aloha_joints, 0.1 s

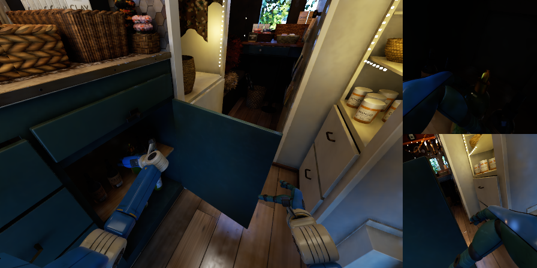R joints -13 17 -10 134 -10 -57 96, 512 -216 591, 69 49 -53, 58 -82 0, 96, tips 15 -12 123, 21 106 124, 4 106 125. L joints 28 14 -6 72 -48 -85 148, 678 412 538, 75 42 -51, 49 -87 -1, 96, tips 15 10 124, 21 -103 125, 4 -103 125. Torso joints 288. Base. Head 6 36. Camera 139 9 1094, 81 8 -58, 10 -99 0
[0.497, 0.237, -0.103, 1.260, -0.835, -1.481, 2.590, 1.00, 0.015, 0.010, 0.124, 0.021, -0.103, 0.125, 0.004, -0.103, 0.125, -0.222, 0.303, -0.178, 2.336, -0.171, -1.002, 1.667, 1.00, 0.015, -0.012, 0.123, 0.021, 0.106, 0.124, 0.004, 0.106, 0.125, 0.288, 0.000, 0.000, 0.000, 0.101, 0.620]

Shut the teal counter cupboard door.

[0.493, 0.235, -0.104, 1.269, -0.837, -1.485, 2.588, 1.00, 0.016, 0.011, 0.123, 0.021, -0.103, 0.125, 0.005, -0.103, 0.125, -0.222, 0.303, -0.178, 2.336, -0.171, -1.002, 1.667, 1.00, 0.015, -0.012, 0.123, 0.021, 0.106, 0.124, 0.004, 0.106, 0.125, 0.288, 0.000, 0.000, 0.000, 0.102, 0.621]
